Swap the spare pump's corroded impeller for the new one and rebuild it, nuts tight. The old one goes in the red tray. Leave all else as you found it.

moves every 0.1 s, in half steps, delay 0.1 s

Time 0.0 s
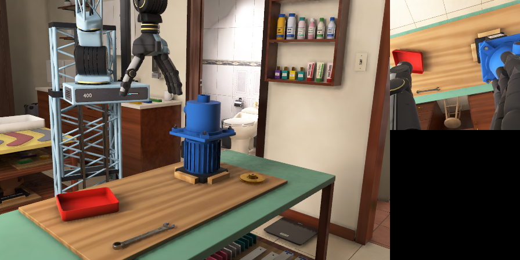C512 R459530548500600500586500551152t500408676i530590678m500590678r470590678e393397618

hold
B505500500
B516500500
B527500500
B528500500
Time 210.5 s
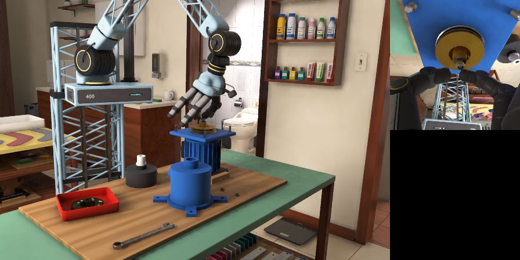C512 R501558568474594523433500426012t500481658i530625657m500517660r470624657e455418614

R519500471m500501500
R523502468m500501500
R522504476t500503499
R525504504t500505498
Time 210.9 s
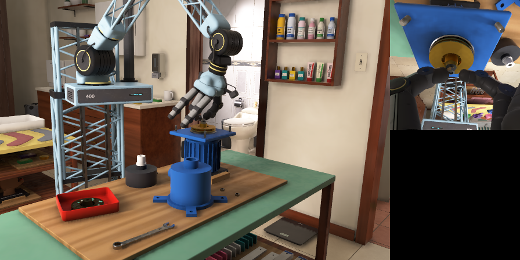C512 R503557562474594523433500425016t500477659i530625657m500517660r470624657e457421611

R517500527t500506498
R501500534t500503499
R481500532t500501500
R478500534t500499500m500497499
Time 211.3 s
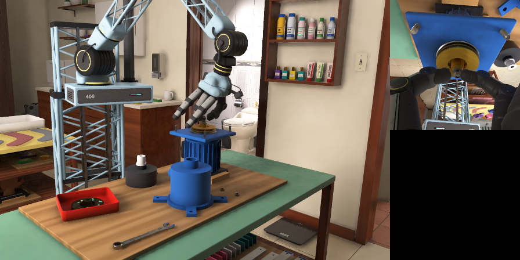C512 R506558564474594523433500426015t500482658i530625657m500520661r470624657e458421613

R476500521m500496499
R471502492m500495499
R477500470m500498499
R499500466
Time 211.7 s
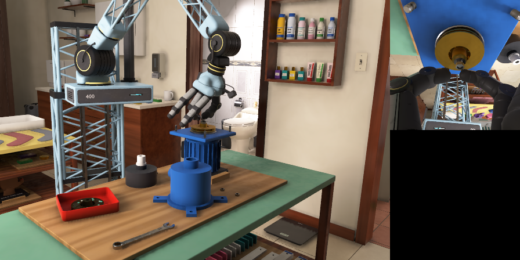C512 R501558568474594523433500426013t500481658i530625657m500517660r470624657e455418614

R519500471m500501500
R523502468
R525504477t500503499
R525504504t500505499
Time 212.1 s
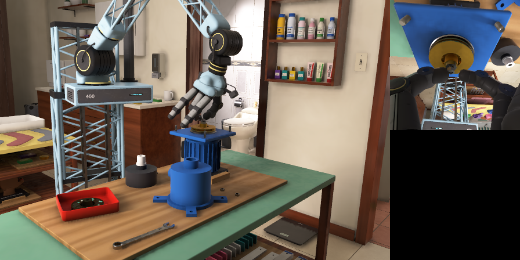C512 R503557562474594523433500425016t500477659i530625657m500517660r470624657e457421612

R517502527t500506498
R501500534t500503499
R483500530t500501499
R476500535t500499500
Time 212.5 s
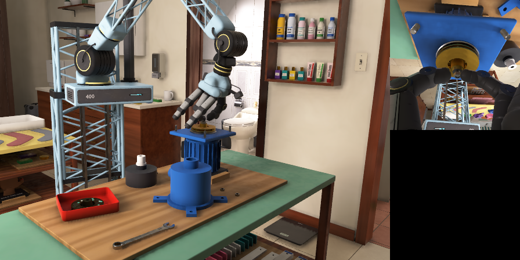C512 R506558564474594523433500426015t500481658i530625657m500520661r470624657e458421613

R476500521t500499500m500496499
R471502492m500495499
R477500470m500498500
R498500467
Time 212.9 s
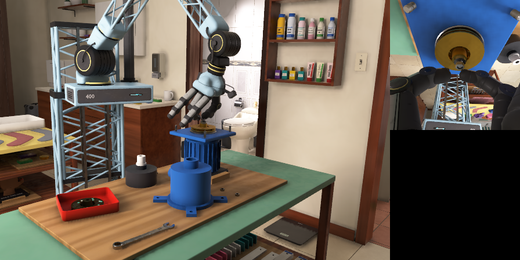C512 R501558568474594523433500426013t500481658i530625657m500517660r470624657e455418614

R519500471m500501500
R525502469
R525504477t500503499
R525504504t500505498
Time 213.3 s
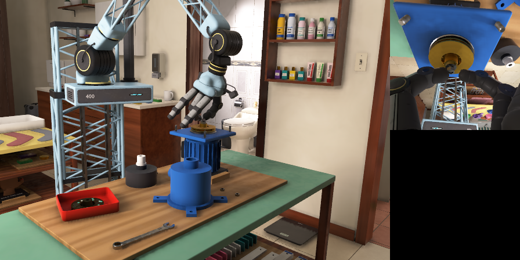C512 R503557562474594523433500425016t500477659i530625657m500517660r470624657e457421612

R516502525t500506498
R501500534t500503499
R483500530t500501500
R478500534t500499500
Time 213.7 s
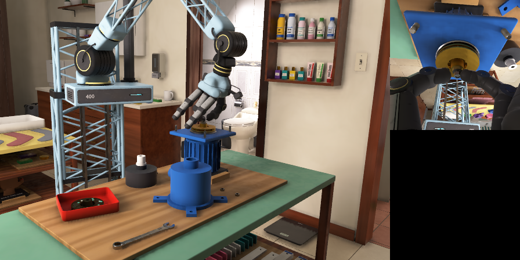C512 R506558564474594523433500426015t500482658i530625657m500520661r470624657e458421613

R476500521m500495499
R471500492
R479500468m500498500
R499500466m500500501
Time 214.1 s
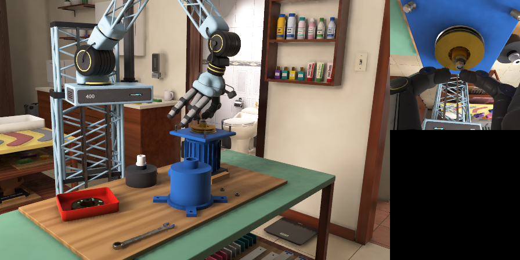C512 R501558568474594523433500426012t500481658i530625657m500517660r470624657e455418615

R519500471m500501500
R523502468
R523504478t500504499
R526504505
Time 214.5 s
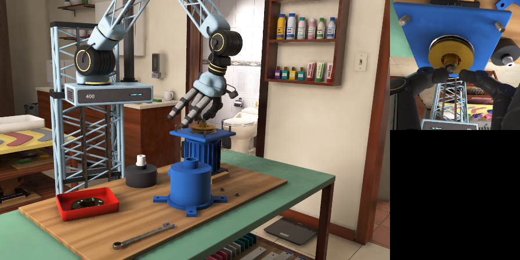C512 R503557562474594523433500425017t500477659i530625657m500517660r470624657e457421612

R517502527t500507498
R499500533t500503499
R483500530t500501500
R478500534t500499500m500497500
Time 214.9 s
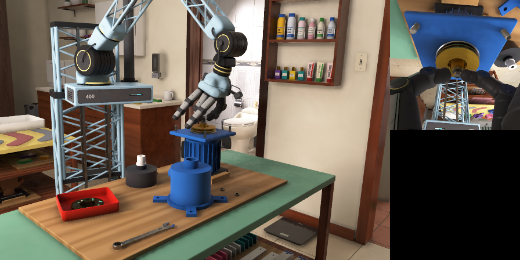C512 R506558564474594523433500426014t500482658i530625657m500520660r470624657e458421613

R480496530m500496499
R483490518m500496499
R488488504
R493492500m500499500
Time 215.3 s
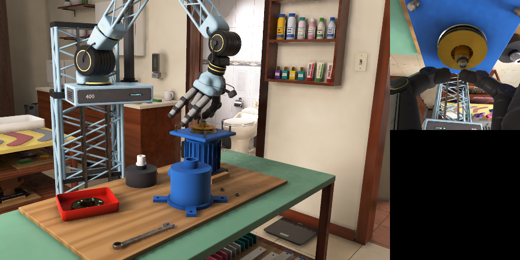C512 R502557570474594523433500426012t500481658i530625657m500517660r470624657e455417616

R498498501m500501500
hold
hold
R492508483
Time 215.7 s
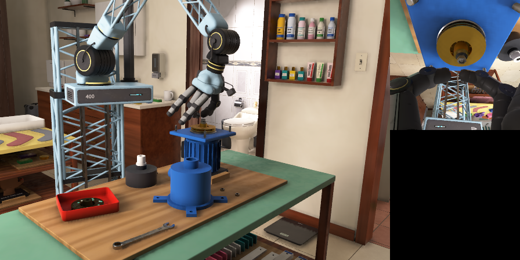C512 R501556570474594523433500426013t500481658i530625657m500517660r470624657e455417616

R488514467
R499510461
R516502468
R524500472
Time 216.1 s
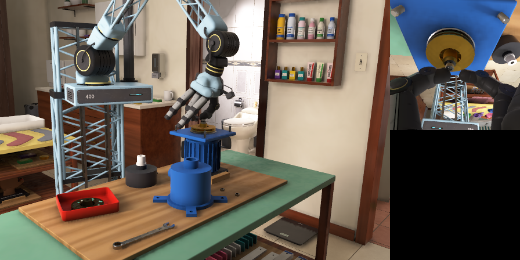C512 R500558564474594524433500426014t500480658i530625657m500517660r470624657e456419613

R523504470
R524504492t500503499
R526500518t500505498
R511498534
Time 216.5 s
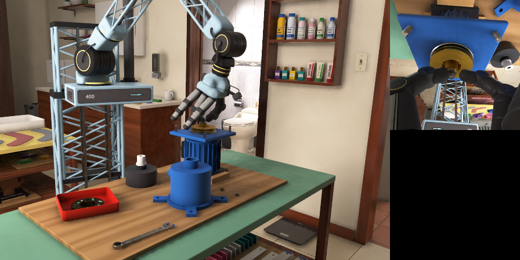C512 R505558561474594523433500426015t500479659i530625657m500517660r470624657e458422611

R488500531t500501499
R475502534m500496500e481480512
R477500532m500495499
R475500506m500494499
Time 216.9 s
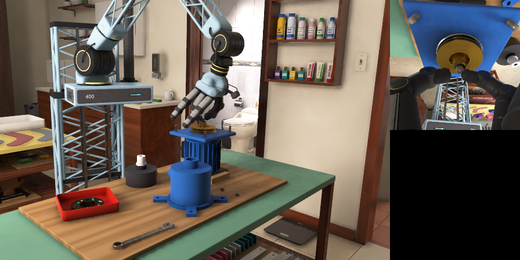C512 R504558568474594523433500426016t500481657i530625657m500521661r470624657e457420614

R473500478m500495499
R487500465m500499500
R509500468m500501500
R523500473
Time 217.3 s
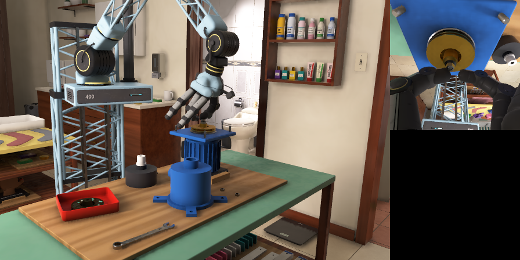C512 R500558564474594524433500426012t500480658i530625657m500516660r470624657e455419613

R526502468t500502500
R524504489
R525502517t500505498
R509500533
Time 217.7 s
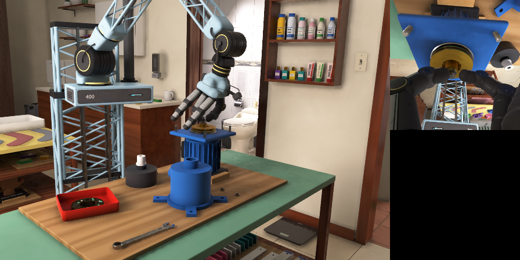C512 R505558561474594523433500426014t500479659i530625657m500517660r470624657e458422611

R491500532t500501499
R478500534
R477500532m500495499
R474502509
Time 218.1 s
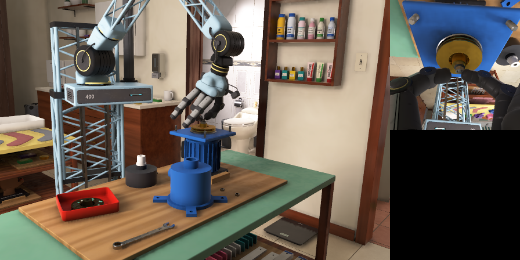C512 R504558567474594523433500426016t500481657i530625657m500520661r470624657e457420614

R472502479m500495499
R487500465m500499500
R509500468m500501500
R524500472
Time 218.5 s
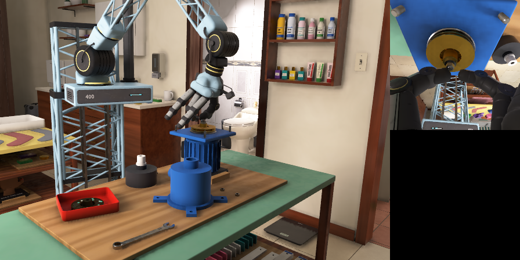C512 R500558564474594523433500426012t500480658i530625657m500516660r470624657e455419613

R528502467t500501500
R526504488t500503499
R523500518
R509498536
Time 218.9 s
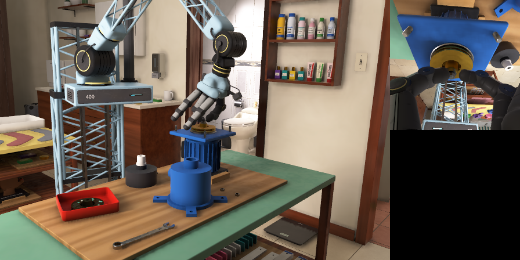C512 R506558561474594523433500426014t500479658i530625657m500517660r470624657e458423611

R491500532
R477502532
R477502532m500495499
R474502509m500494499
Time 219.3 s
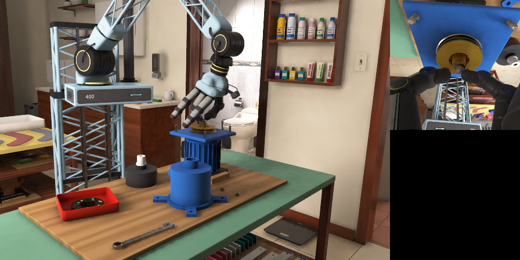C512 R503558567474594523433500426016t500481658i530625657m500520661r470624657e457420614

R473502478
R487500465m500499500
R509500468500500500500m500501500
R523500473
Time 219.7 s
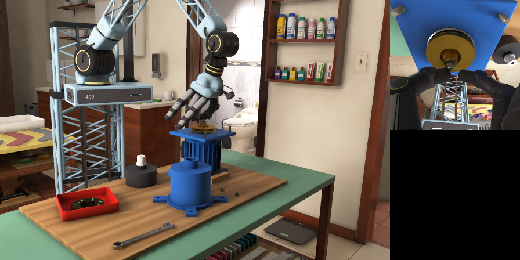C512 R500558564474594523433500426011t500481658i530625657m500515660r470624657e455419613

R525502469t500501499
R524504489
R525502517t500504498
R509500533
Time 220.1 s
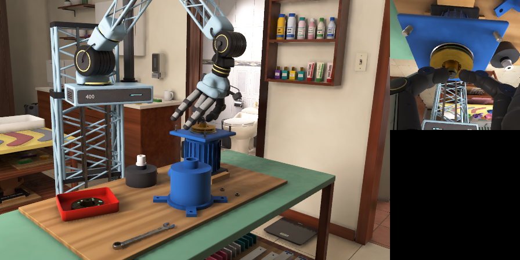C512 R505558561474594523433500426014t500479658i530625657m500517660r470624657e458422611

R489500533t500501500
R478502534
R477500532m500495499
R474502509
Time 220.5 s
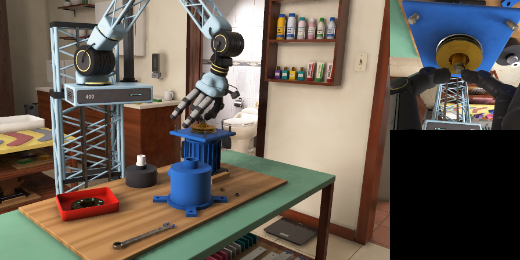C512 R503558567474594523433500426016t500481658i530625657m500520661r470624657e457420614

R472500479m500496499
R488498464m500499500
R509500468m500501500
R523502473
